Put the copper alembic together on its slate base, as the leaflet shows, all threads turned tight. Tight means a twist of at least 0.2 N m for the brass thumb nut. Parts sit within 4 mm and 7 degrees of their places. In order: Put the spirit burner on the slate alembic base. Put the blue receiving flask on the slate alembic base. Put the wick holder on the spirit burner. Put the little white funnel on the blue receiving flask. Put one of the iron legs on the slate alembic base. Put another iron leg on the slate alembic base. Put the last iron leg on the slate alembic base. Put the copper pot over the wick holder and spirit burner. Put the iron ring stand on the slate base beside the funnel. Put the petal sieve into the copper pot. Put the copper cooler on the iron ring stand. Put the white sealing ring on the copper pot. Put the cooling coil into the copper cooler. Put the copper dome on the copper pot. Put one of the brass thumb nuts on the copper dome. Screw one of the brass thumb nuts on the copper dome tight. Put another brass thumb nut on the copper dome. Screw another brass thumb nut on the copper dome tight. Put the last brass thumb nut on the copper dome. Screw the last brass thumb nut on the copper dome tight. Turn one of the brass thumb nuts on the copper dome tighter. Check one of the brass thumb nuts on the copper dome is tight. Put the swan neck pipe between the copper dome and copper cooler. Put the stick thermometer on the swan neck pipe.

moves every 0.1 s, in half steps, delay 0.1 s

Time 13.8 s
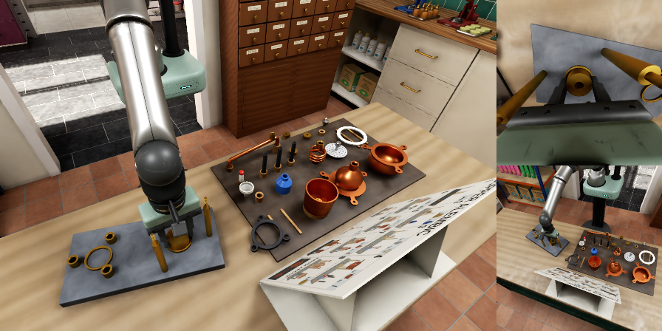C544 R464640331500600499414499448047e437536405

hold
R500504500500500500511
hold
hold
hold
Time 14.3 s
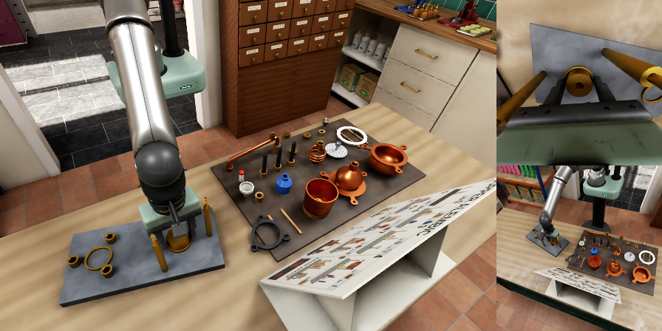C544 R464641331500600499414500448058e437536405

R500488500
R500468500
R500442500
R500418500
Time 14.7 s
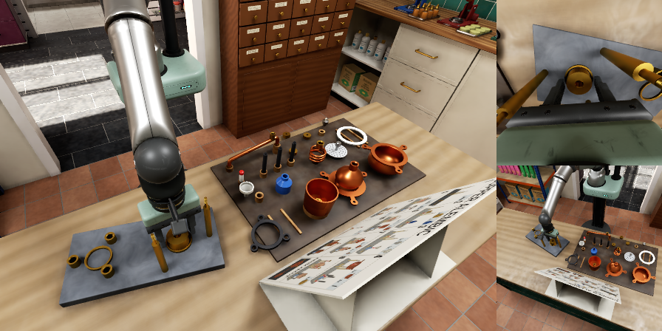C544 R464636331500600499414499448058e437532407

R502402501
R505396504
R517400511502498501500
R534408524502496501500
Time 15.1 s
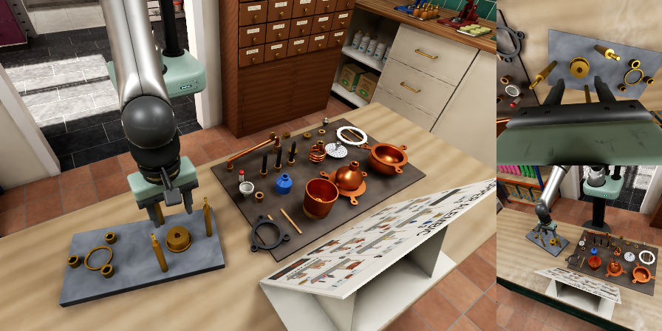C544 R465614332500600499414499448058e435522413

R554428538500494500500
R573456550500492500500
R584482559502490501500
R588500560502490501500
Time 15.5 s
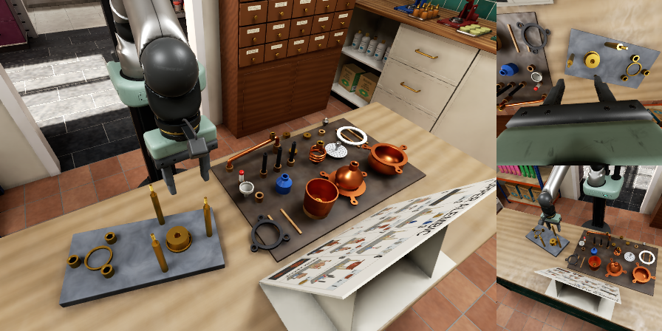C544 R478601341500600499417500444058e441515420

R586508560500490500500
R588512560500490500500
R588512560500490500500
R588512560500490500500
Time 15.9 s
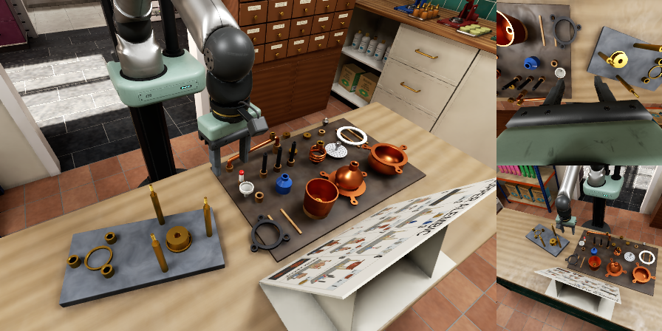C544 R498602355500600499422499437058e450514426

R586516560500490500500
R586520560500488500500
R581534556500490500500
R571554549500492500500
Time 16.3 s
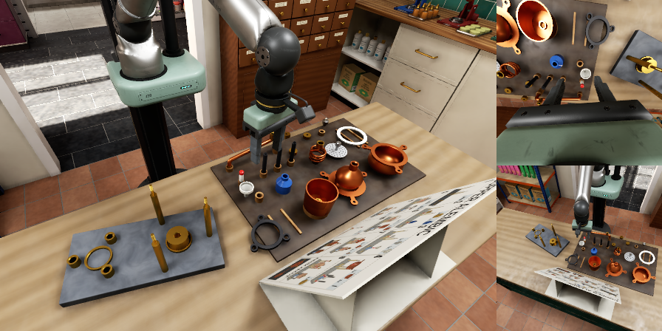C544 R515606367500600499427499432058e457517429

R554572537501494498500
R534582522501496498500
R516578513
R507558505
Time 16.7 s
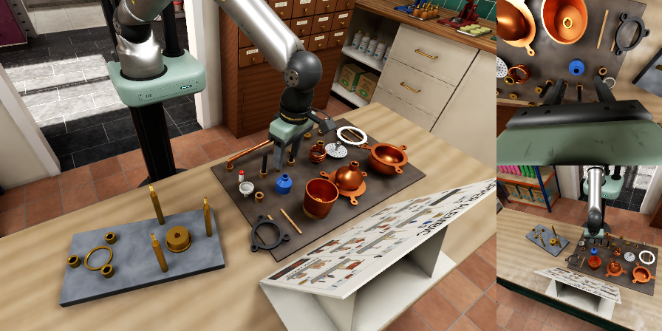C544 R527623375500600500430500428058e466526429

R502532501
R500512500
hold
hold
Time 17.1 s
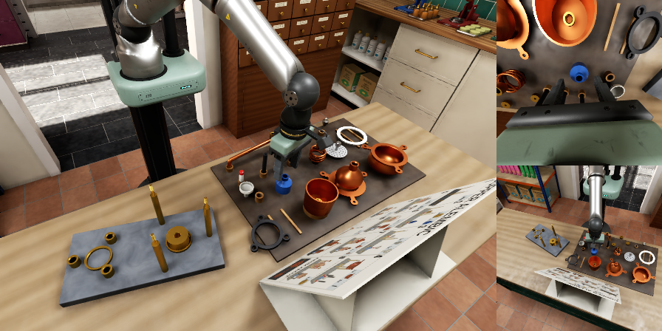C544 R528629376500600500430500428058e467528429

hold
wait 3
R500514500502498501473
R498526499
R498528499
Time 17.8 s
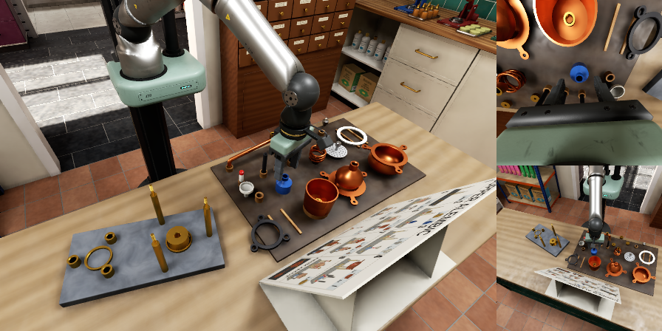C544 R528631376500600500431500428031e468530428

R500524500
R500514500
hold
hold
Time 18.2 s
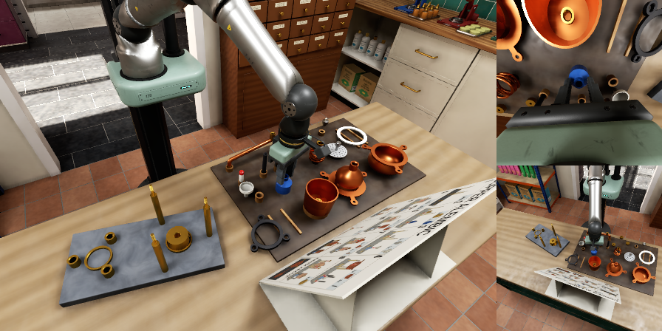C544 R528635376500600500431500428031e468532427

hold
R500500500500500500469
hold
hold
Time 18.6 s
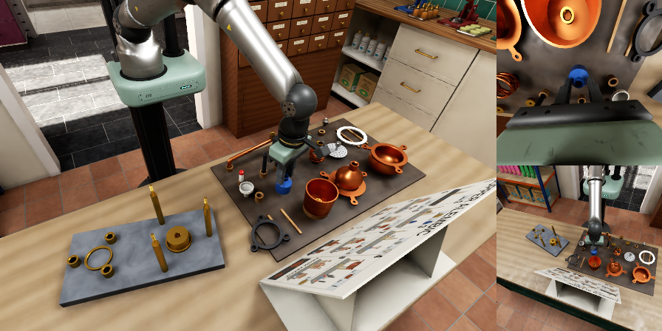C544 R528635376500600500431500428019e468532427

hold
R500498500
R500480500
R498456499
R490430494500502500500
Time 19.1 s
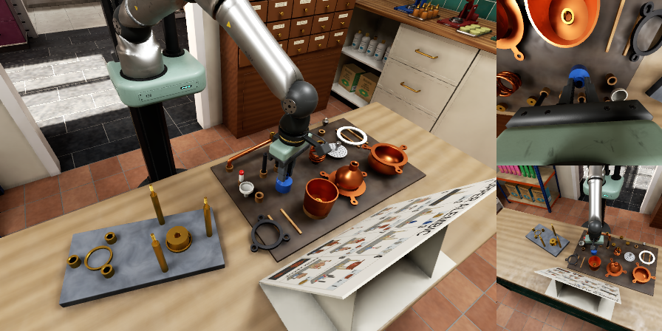C544 R528630376500600500431500428019e467529428

R478412489500504500500
R461410480500506500500
R443418471500508500500
R427436461502510501500
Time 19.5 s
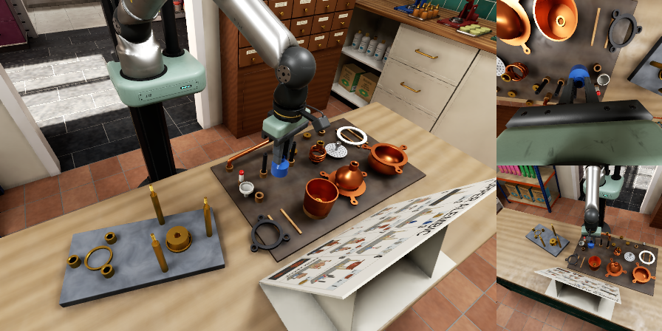C544 R519611371500600500428500431019e459518430

R415452454502512501500
R410466451500514500500
R408472451499514502500
R409474453499514502500
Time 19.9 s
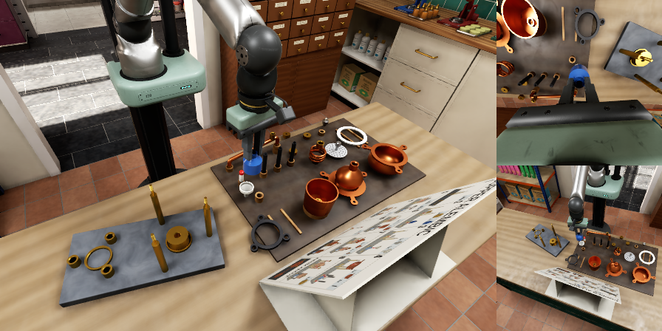C544 R499602361500600500421500439019e449512428

R410474451500514500500
R408472451500512500500
R406474450500512500500
R408474451500514500500
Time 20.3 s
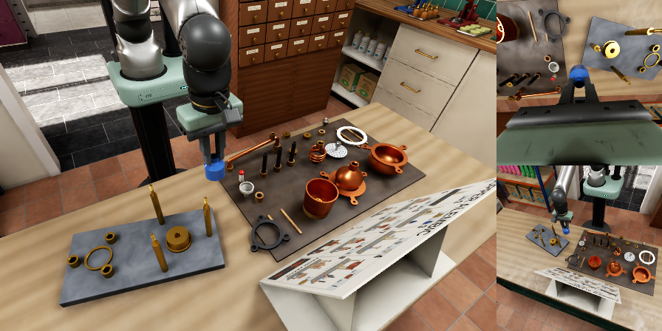C544 R479597350500600500415500447019e439508426

R410472451500514500500
R408474451500514500500
R408474451499514502500
R408474451499514502500
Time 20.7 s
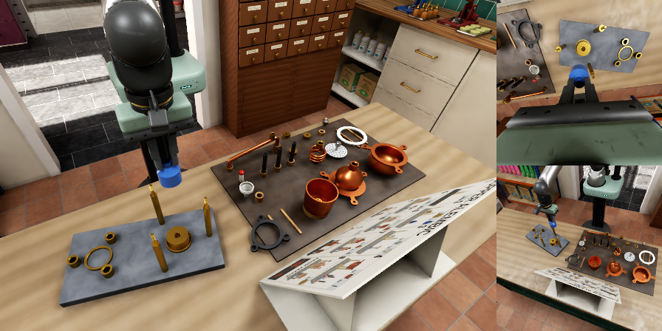C544 R458590339500600500410500457019e431509422

R408474451500514500500
R406476450500514500500
R408484451500514500500
R411506452500512500500
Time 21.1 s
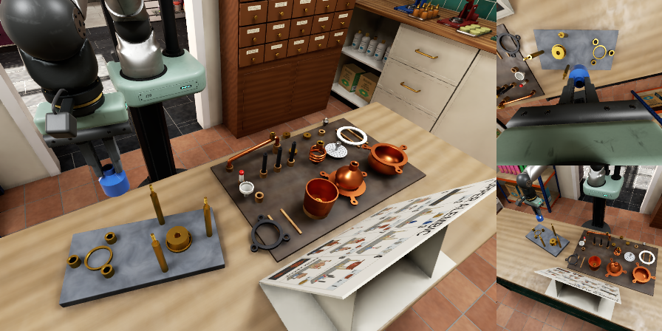C544 R437585328500600500406500467019e423513416

R418534457500512500500
R440566468500510500500
R465590480
R484604492499502502500
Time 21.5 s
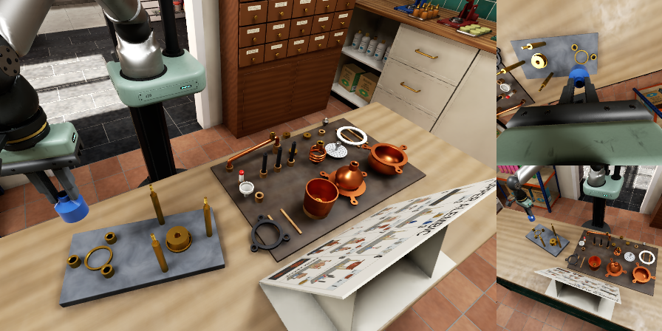C544 R424599320500600501404500473019e417521408

R494606498
R502602501
R502594501
R500570500
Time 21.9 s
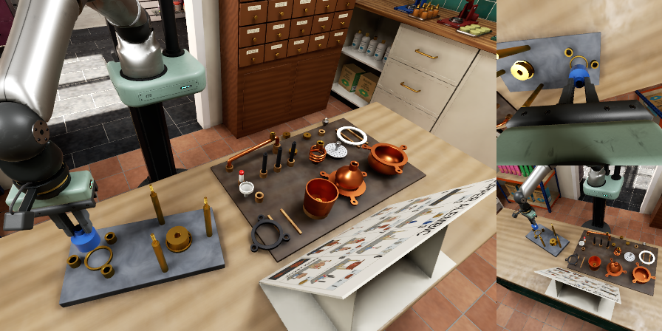C544 R423622320499600501404500473019e418529404

R500544500
R500520500
R500506500
hold
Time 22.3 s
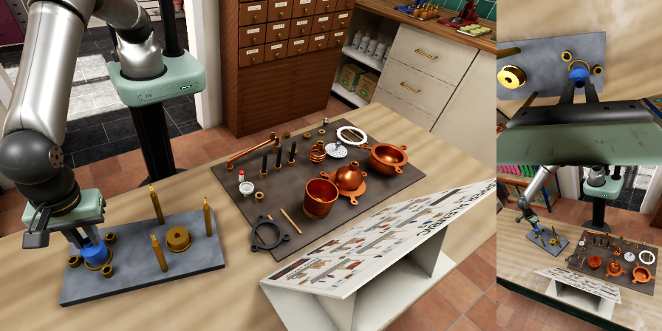C544 R423628320499600500404500473019e418532402

hold
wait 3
R501510498501500498500
R501518496
R501520498
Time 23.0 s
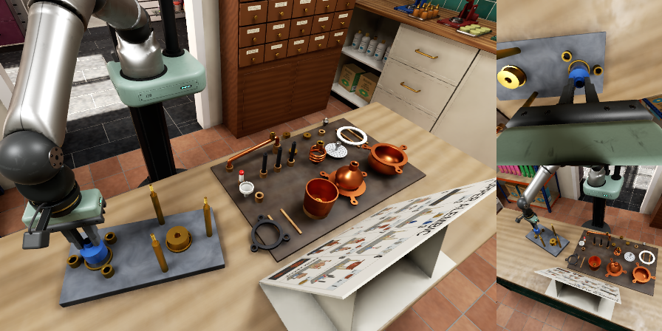C544 R423629320500600501404500473019e418534401

R502516501498500499500
R500510500
hold
R500502500
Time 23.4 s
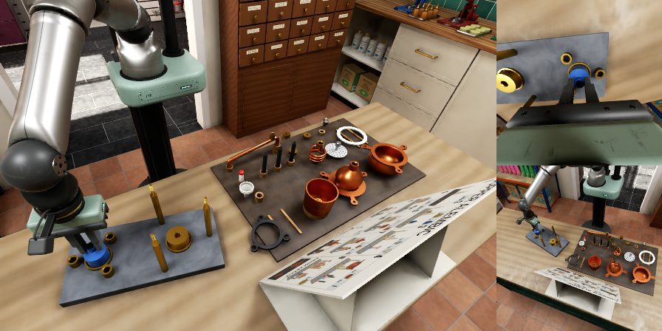C544 R423632320501600500404501473019e418534401

hold
R500502500500500500510
hold
hold
hold
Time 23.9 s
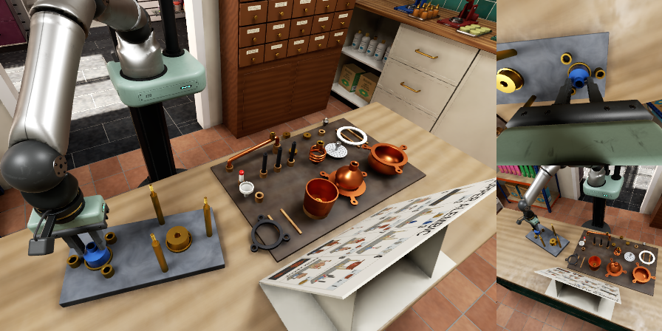C544 R423632320501600500404501473029e418534401

R500496500
R500480500
R500460500
R500432500
